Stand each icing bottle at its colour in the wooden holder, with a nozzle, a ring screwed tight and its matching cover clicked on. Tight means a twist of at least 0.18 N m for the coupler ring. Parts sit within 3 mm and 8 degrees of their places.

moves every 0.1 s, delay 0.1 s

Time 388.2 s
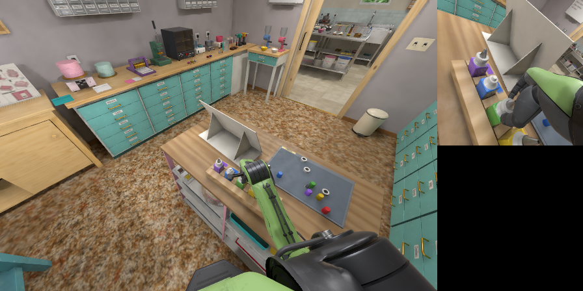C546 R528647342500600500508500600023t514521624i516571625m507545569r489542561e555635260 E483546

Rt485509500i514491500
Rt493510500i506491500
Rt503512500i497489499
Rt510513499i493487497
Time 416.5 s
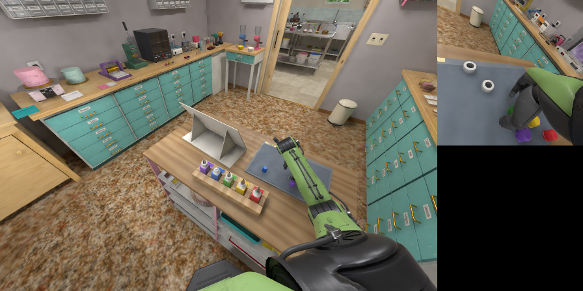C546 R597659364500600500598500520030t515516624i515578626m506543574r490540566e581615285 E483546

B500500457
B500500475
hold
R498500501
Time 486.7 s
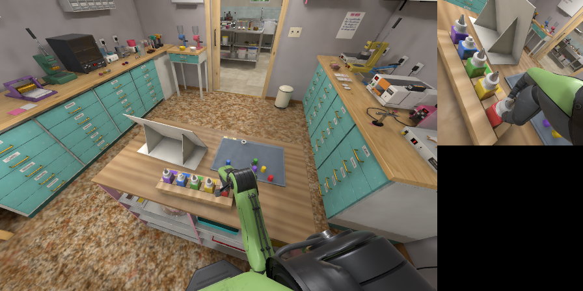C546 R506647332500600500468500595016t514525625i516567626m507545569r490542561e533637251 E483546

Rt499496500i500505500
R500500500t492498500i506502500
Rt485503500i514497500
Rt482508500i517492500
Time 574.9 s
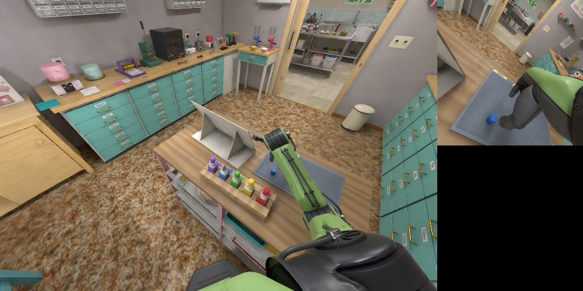C546 R571635365509600499568494573031t515515624i515578626m507544574r490540566e578617284 E483546

R547510526500513500500
R546511526499512500500
R546513525500511502500
R546515526501512503500
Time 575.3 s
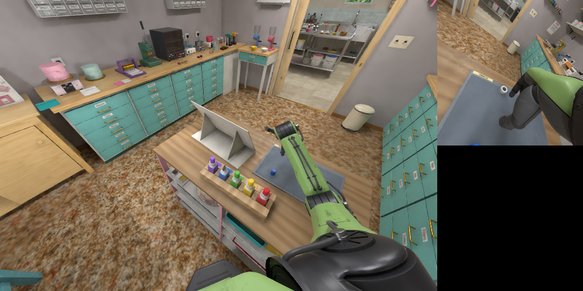C546 R591640376508600496581495558031t515516624i515578626m507544574r490540566e579610292 E483546

R545516525503513505500
R541515523504509505500
R537514520504504503500
R530512515503498501500
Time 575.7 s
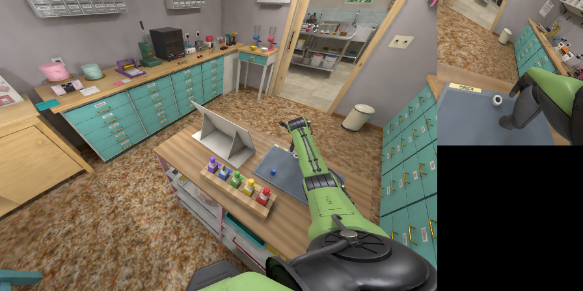C546 R609646387501600497590500544031t515516624i515578626m507544574r490540566e578602302 E483546

R522509512502495500500
R512505507
hold
R499500500500499499500
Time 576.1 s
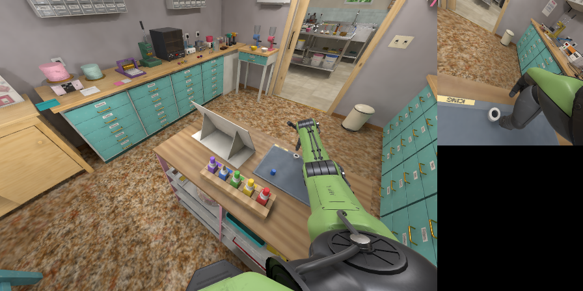C546 R619650392499600500588501547031t515516624i515578626m507544574r490540566e577594309 E483546

hold
hold
R500501500
R500505500e500505501
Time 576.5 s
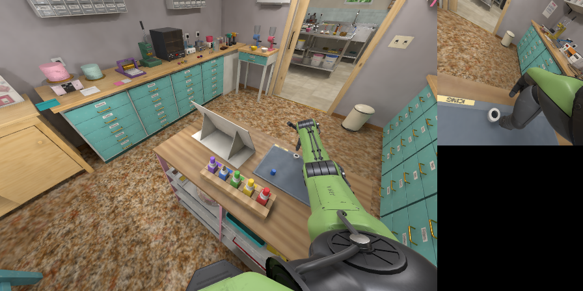C546 R619650392500600500588500547031t515516624i515578626m507544574r490540566e577595308 E483546

R500513500e500513501
R499520501e500520501
R500522501e500522500
R500519501e500520500
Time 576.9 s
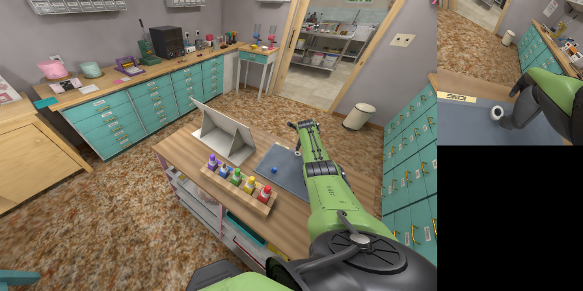C546 R619651392500600500588500548031t515516624i515578626m507544574r490540566e577594308 E483546

R500512500e500513500
hold
hold
hold
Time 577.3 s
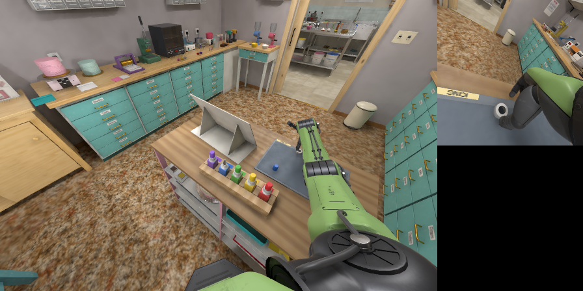C546 R619650392500600500588500547031t515516624i515578626m507544574r490540566e577595308 E483546

hold
hold
R500508500500498500500
R500514501500497500500
R500516501500496500500
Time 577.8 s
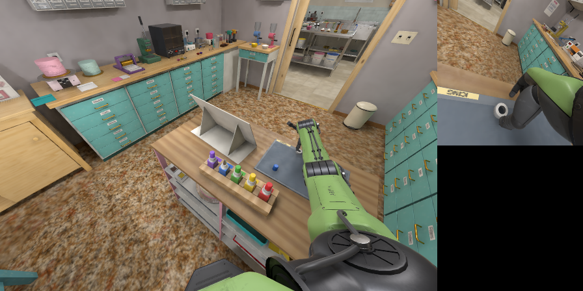C546 R619651392500600500588500548031t515516624i515578626m507544574r490540566e577595309 E483546

R500514501500497500500
R500512500500497500500
R500509500
R500505500500499500500
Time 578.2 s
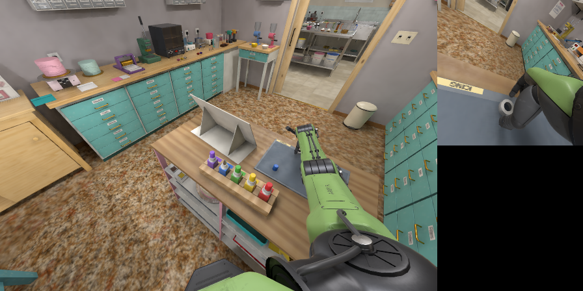C546 R619658392500600500585500553031t515516624i515578626m507544574r490540566e575594310 E483546

hold
hold
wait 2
Rt500506500i500494500
hold
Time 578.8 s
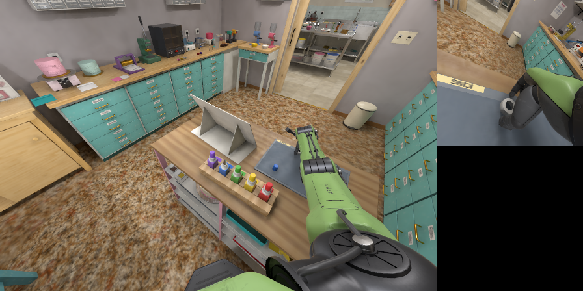C546 R619659392500600500585500553031t515516624i515578626m507544574r490540566e575594310 E483546

Rt500506500i500493500
Rt500505500i500492500
Rt500504500i500492500
Rt500504500i501492500
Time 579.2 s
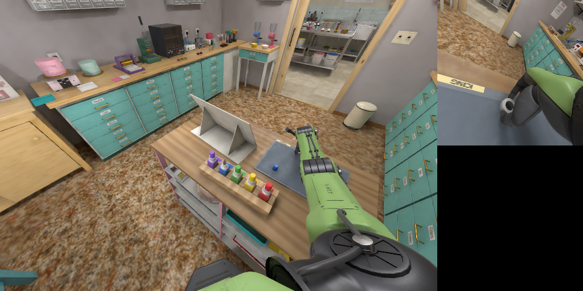C546 R619659392500600500585500553020t515522625i515570626m507544574r490540566e575594310 E483546

Rt500501500i501496499
Rt500506499i501493498m500500499
Rt500511497i501489496m500500497r500500497
Rt501513497i501488497
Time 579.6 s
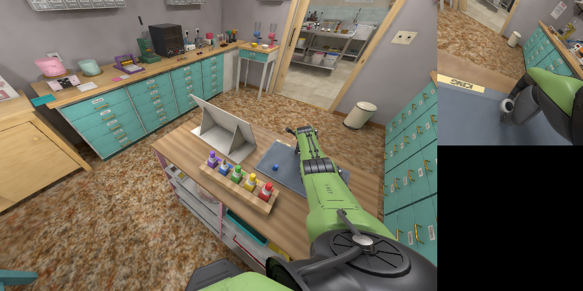C546 R619659392500600500585500553018t515522625i515566626m507544574r490540566e575594310 E483546

Rt501513497m500500497r500500497
Ri502488497m500500497r500500497
Rt501513497m500500497
Rm500500497r500500497
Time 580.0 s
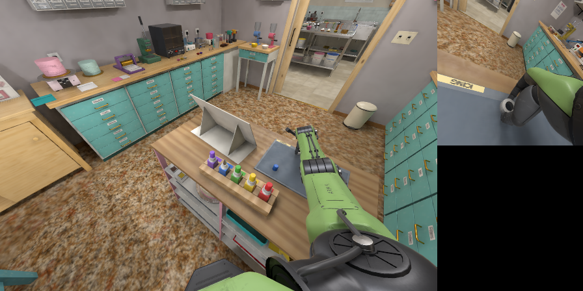C546 R619659392500600500585500553016t515524624i515566626m507544570r490540562e575594310 E483546

hold
R500494500500501500500m500500497r500501497
R499483500500504500500
R496473495500508500500m500500497r500501498
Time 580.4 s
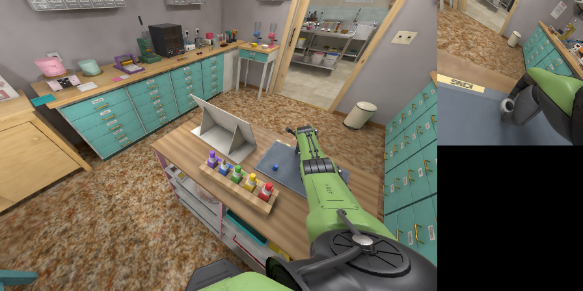C546 R619658392500600500585500553016t515524624i515566626m507544567r490540559e575594310 E483546

R490468486500514500500
R481471476500517500500t502512498m500501498r500501499
R472479467500519500500
R465485462499518500500
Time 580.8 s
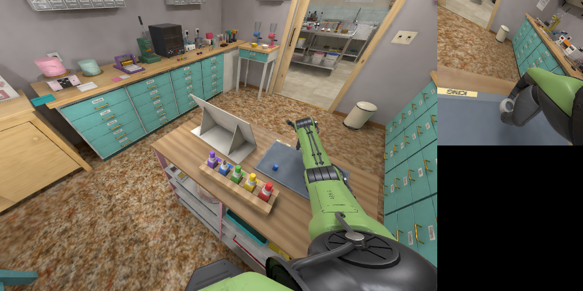C546 R615646387500600500593500537016t515524624i515566626m507544564r490542557e579599304 E483546

R462487461499515500500t501513497m500500499r499501499
R461487464499511500500
R459487466
R459488470499496500500
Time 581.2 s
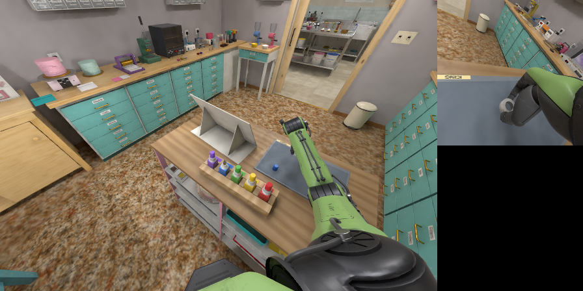C546 R600640372501600501599499516017t516524624i515566626m507545563r489543556e581607294 E483546

R462490475499486498500
R463490478499478497500
R460489480500474497500
R456488481500472498500
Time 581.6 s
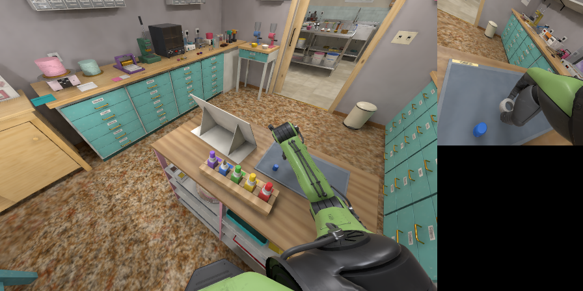C546 R584635361504600501595496532016t516524624i515566626m507545563r489543556e582613286 E483546

R453488482500471499500
R450487484500471500500
R448487487499472501500
R447487491499472501500
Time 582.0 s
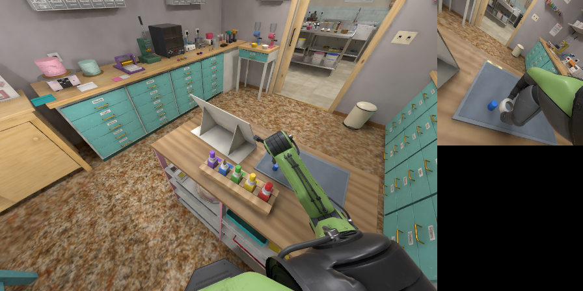C546 R565629353505600504574493567016t516524624i515566626m507545563r489543556e580618279 E483546

R447486494499472501500
R446487496499472501500
R446487498499472501500
R445490501498473501500
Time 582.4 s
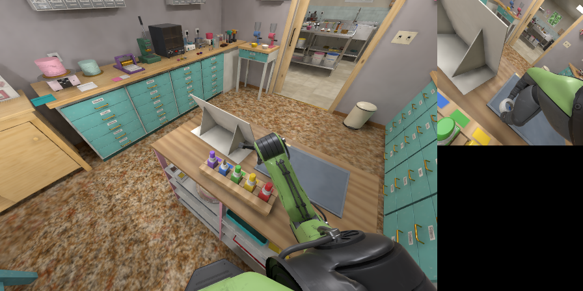C546 R543623350502600504541495591016t516524624i515566626m507545563r489543556e565625281 E483546

R445495505496474501500
R447500507496476501500
R451504508498477501500
R459507507500481501500
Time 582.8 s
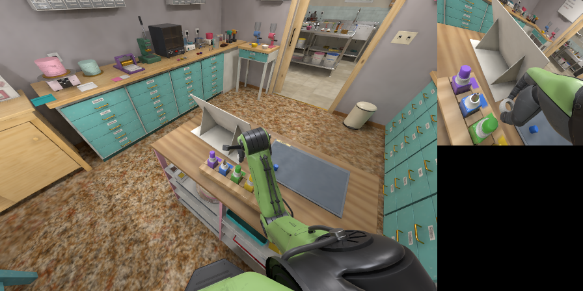C546 R521621352500600500504500600016t516524624i515566626m507545563r489543556e543628285 E483546

R468507506500485501500
R479506503500491500500
R490503501500496500500
R497501500
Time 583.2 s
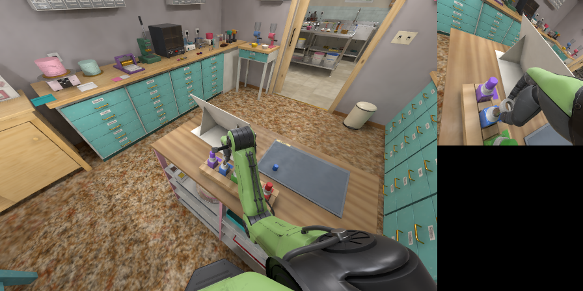C546 R507624355500600500481500598016t516524624i515566626m507545563r489543556e531628285 E483546

hold
hold
R500508499500500500500
R500516499
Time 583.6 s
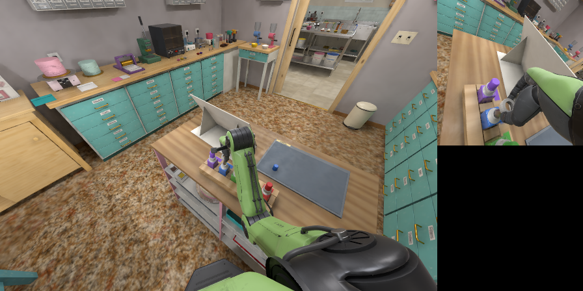C546 R507624355500600500480500598016t516524624i515566626m507545563r489543556e530628285 E483546

R500518499
R500514500
R500508500
R499503500
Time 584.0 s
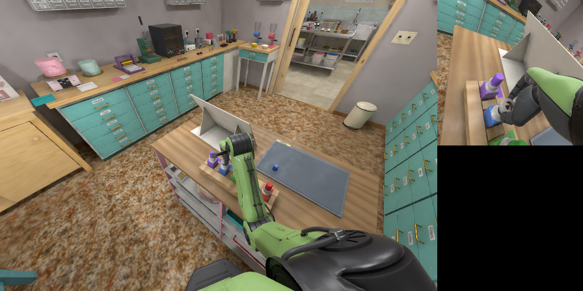C546 R507630355500600499480501598016t516524624i515566626m507545563r489543556e531630281 E483546

hold
hold
hold
R500502500
R500504500
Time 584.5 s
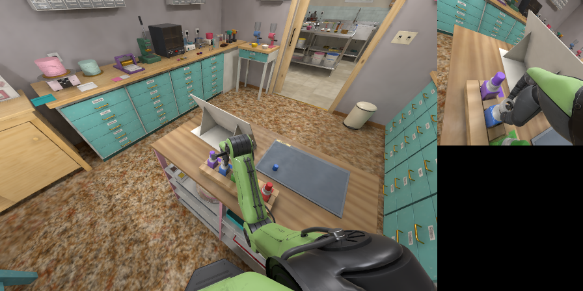C546 R506631355500600500480500598016t516524624i515566626m507545563r489543556e532631280 E483546

R500505500
R500505500501500500500
R500505500
R500505500
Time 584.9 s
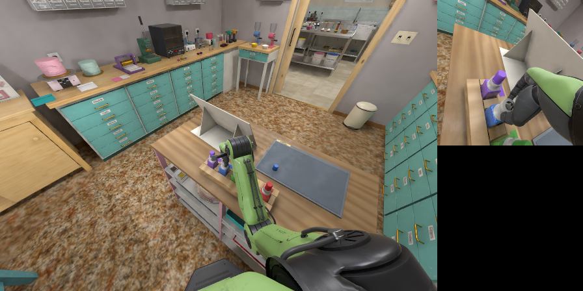C546 R507633355500600500480500598016t516524624i515566626m507545563r489543556e532631279 E483546

R500505500
R500505500
R500504499
hold
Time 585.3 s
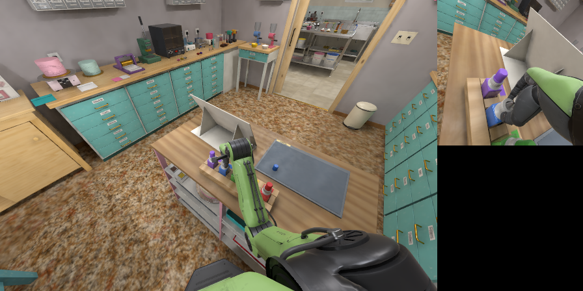C546 R507635355500600501480499598016t516524624i515566626m507545563r489543556e532632277 E483546

R500503500
hold
Rt501511497i502489497m500500501
Rt500500499i500500499m500500502r500500502
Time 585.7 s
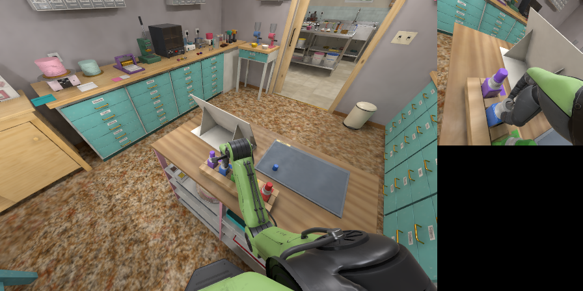C546 R507635355500600501480499598016t516524624i515566626m507545563r489543556e533632277 E483546

Rt500495500i500505500m500500503r500499502
Rt495496500i504504500r500499503
Rt489500500i511501500m500500502
Rt484505500i516495500m500500502r500500502
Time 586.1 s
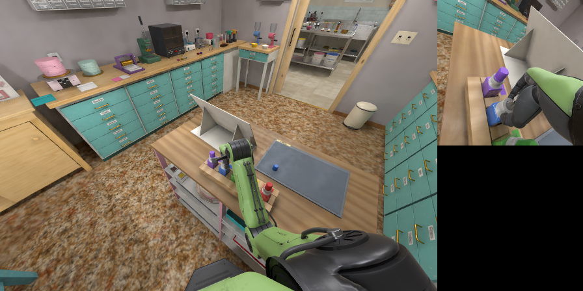C546 R507636354500600500480500598021t515521624i516570626m507545565r489542558e533632277 E483546

Rt485508500i514492500
Rt493509501i507491500m500500502r500500501
Rt502511500i498489499r500500501
Rt509513499i493487497
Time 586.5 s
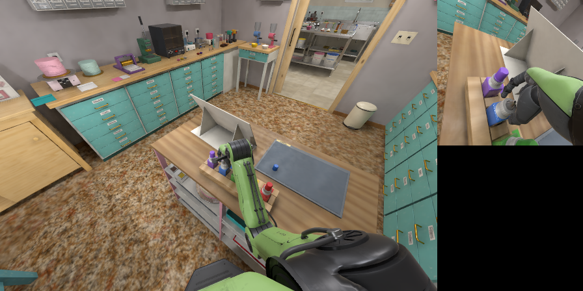C546 R507636355500600500480500598012t497527624i533563626m507545567r489542560e533632277 E483546

Rt512509499i493490497
Rr500500501
Rt511507500i493491497m500500501
Rt511508498i492491496
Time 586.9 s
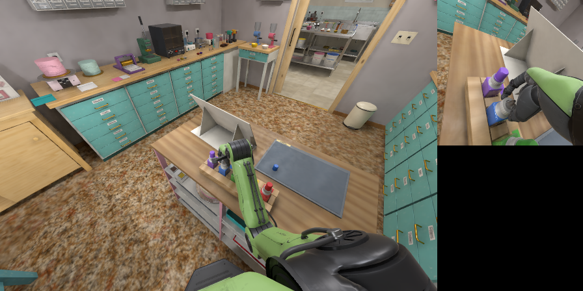C546 R507636355500600500480500598007t501530624i531560626m507545568r489542560e533632277 E483546

Rt512509498i491491496
Rt513510497i492491496
Rt513511497i492490496
Rt513513496i494489496
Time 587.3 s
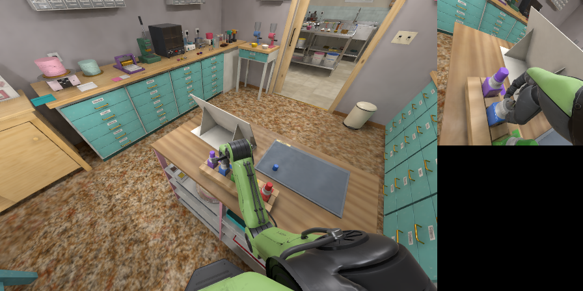C546 R507636354500600500480500598014t507526625i523564626m507545569r489542561e533632277 E483546

Ri496488496
Rt505501499i497501500
Rt502498500i498503500
Rt501496500i498505500
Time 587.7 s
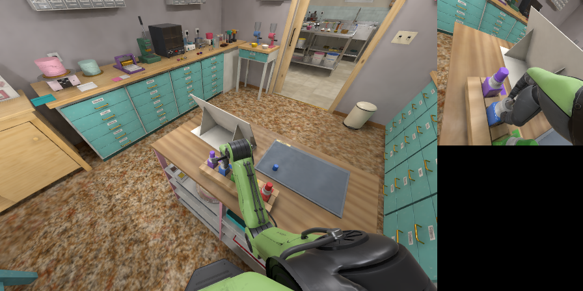C546 R507636354500600500480500598017t516524624i516566626m507545569r489542561e533632277 E483546

Rt499497500i501503500
Rt491499500i508501500
Rt484504500i515497500
Rt482508500i517493500
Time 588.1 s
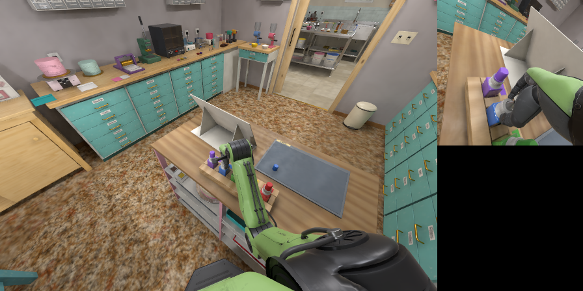C546 R507636355500600500480500598022t515520624i517570626m507545569r489542561e533632277 E483546

Rt488509500i511492500
Rt498510500i502490499r500499501
Rt507512499i495487497
Rt510513498i492487496
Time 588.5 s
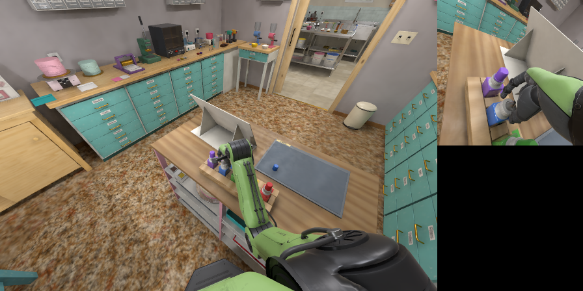C546 R507636355500600500480500598010t497529625i533562626m507545569r489542561e533632277 E483546

Rt511508499i493490497
Ri493491497
Rt512507499i493491496
Rt512508498i492491496
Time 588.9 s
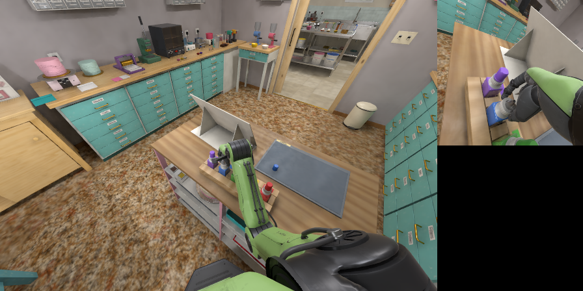C546 R507636355500600500480499598008t501530624i530560626m507545569r489541562e533632277 E483546

Rt513509498i491491496
Rt513510497i491490496
Rt513512496i493489496
R500500500t511513496i495488496
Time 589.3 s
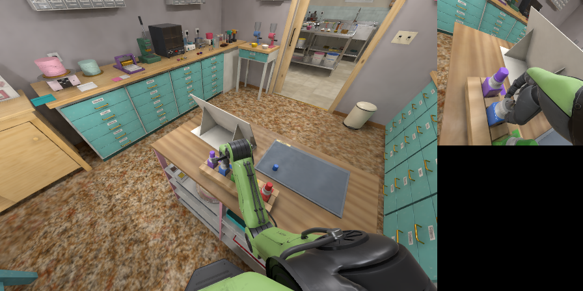C546 R507636355500600500480500598015t508525625i521565626m507545569r489541562e533632277 E483546

Rt509515496i498488497
Rt503500500i498502500
Rt501497500i499505500
Rt500496500
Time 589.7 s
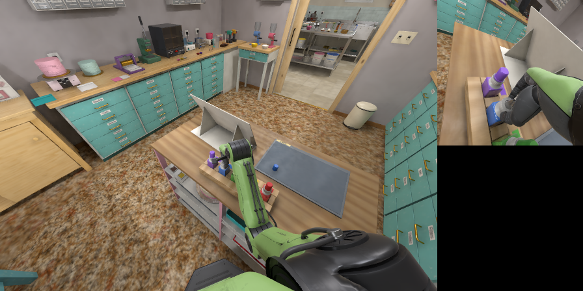C546 R507636355500600500480499598017t517524624i515566626m507545569r489541562e533632277 E483546

Rt494497500i505503500
R500500500t487501500i513499500
Rt482506500i517494500
Rt484509500i514492500
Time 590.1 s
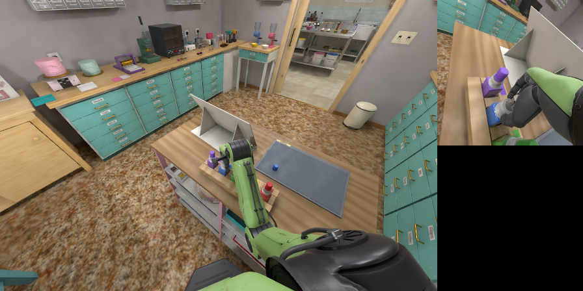C546 R507636355500600500480500598022t511520625i520570626m507545569r489541562e533632277 E483546

Rt494510499i506491499
Rt504512499i497489498
Rt510513499i492487497
Rt511508500
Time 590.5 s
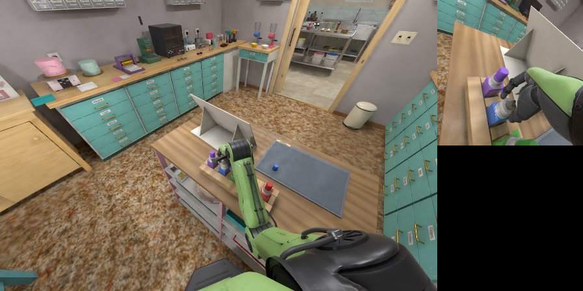C546 R507636355500600500480500598007t498531624i532560625m507545569r489541562e533632277 E483546

Rt511507500
Rt512507499i494491497
Rt512508498i493491496
Rt513509498i492491496
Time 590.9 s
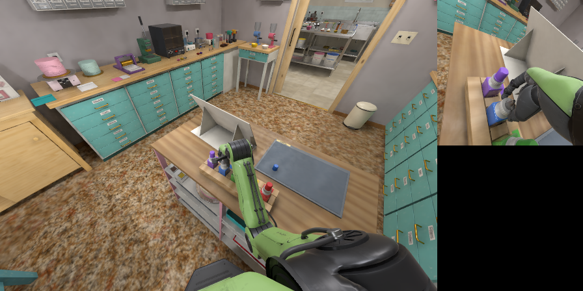C546 R507636355500600500480499598008t502530625i530561626m507545569r489541562e533632277 E483546

Rt513510497i491491496
Rt513511497i491490496
Rt512513496i493489496
Rt510514496
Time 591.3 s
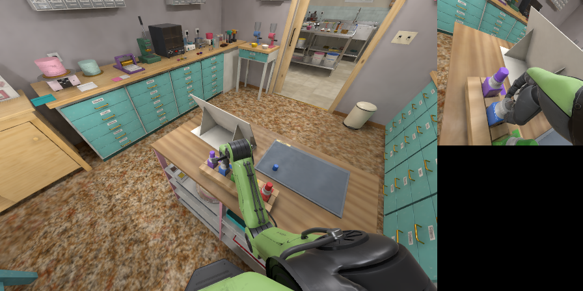C546 R507636355500600500480500598015t510525625i520565626m507545569r489541562e533632277 E483546

Rt504500499i497501500
Rt502497499i498503500
Rt501496500i499505500
R500500500t497497500i502503500
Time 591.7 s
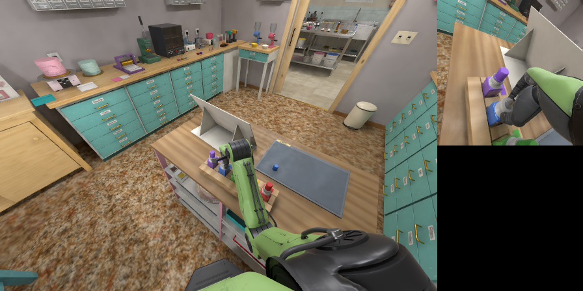C546 R507636355500600500480499598019t516523624i515567626m507545569r489541562e533632277 E483546

Rt490500500i510501500
Rt483505500i516496500
Rt483508500i517492500
Rt490509500i509491500
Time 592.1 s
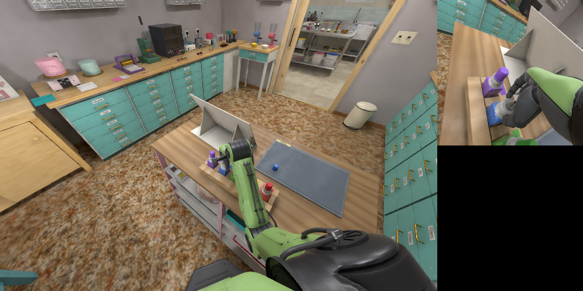C546 R507636355500600500480500598021t507521624i524569626m507545569r489541562e533632277 E483546

Rt500511500i500489499
Rt508513499i493487497
Rt510513499i492487496
Rt511508500i493491497
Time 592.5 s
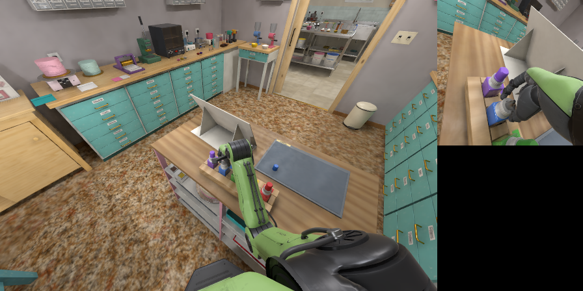C546 R507636355500600500480500598006t499531624i532559626m507545569r489541562e533632277 E483546

Rt511507500
Rt513507499i493491496
Rt513508498i492491496
Rt513509497i491491496
